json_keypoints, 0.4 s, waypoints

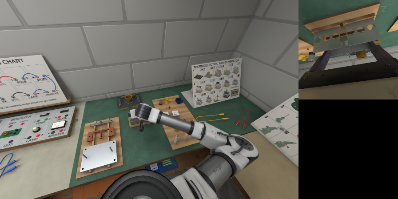R 705 -18 51, 64 8 -76, -12 99 0, 107. Base. Camera 251 -13 591, 72 -11 -69, -15 -99 0
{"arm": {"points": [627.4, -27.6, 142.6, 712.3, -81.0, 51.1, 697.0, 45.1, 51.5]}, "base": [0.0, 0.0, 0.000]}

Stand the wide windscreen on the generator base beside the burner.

{"arm": {"points": [626.4, -28.0, 149.9, 712.1, -76.2, 59.3, 697.3, 40.8, 59.8]}, "base": [-0.1, -0.2, 0.000]}
